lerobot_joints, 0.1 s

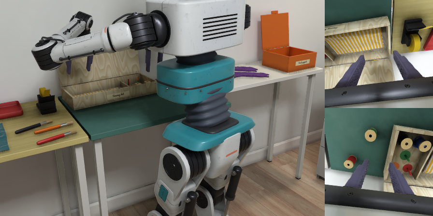R joints 87 39 -95 83 -100 77 -125, 580 -240 104, 19 -3 -98, 17 98 0, 55. L joints 70 43 -65 104 57 -83 45, 584 185 180, 49 -9 -87, 17 98 0, 78. Torso joints 384. Base. Camera -813 889 580, 71 -60 -36, -65 -76 -2
{"right_j1.pos": 87.1, "right_j2.pos": 39.4, "right_j3.pos": -94.7, "right_j4.pos": 82.7, "right_j5.pos": -100.3, "right_j6.pos": 76.8, "right_j7.pos": -125.0, "right_grip.pos": 43, "left_j1.pos": 70.1, "left_j2.pos": 43.0, "left_j3.pos": -64.9, "left_j4.pos": 103.8, "left_j5.pos": 56.9, "left_j6.pos": -82.9, "left_j7.pos": 44.8, "left_grip.pos": 61, "t1.pos": 384.4, "forward.pos": 0.0, "left.pos": 0.0, "turn_left.pos": 0.0}

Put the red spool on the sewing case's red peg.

{"right_j1.pos": 86.3, "right_j2.pos": 45.2, "right_j3.pos": -94.5, "right_j4.pos": 80.7, "right_j5.pos": -101.8, "right_j6.pos": 73.1, "right_j7.pos": -132.2, "right_grip.pos": 43, "left_j1.pos": 70.1, "left_j2.pos": 42.9, "left_j3.pos": -64.9, "left_j4.pos": 103.8, "left_j5.pos": 56.8, "left_j6.pos": -82.9, "left_j7.pos": 44.8, "left_grip.pos": 61, "t1.pos": 384.4, "forward.pos": 0.0, "left.pos": 0.0, "turn_left.pos": 0.0}
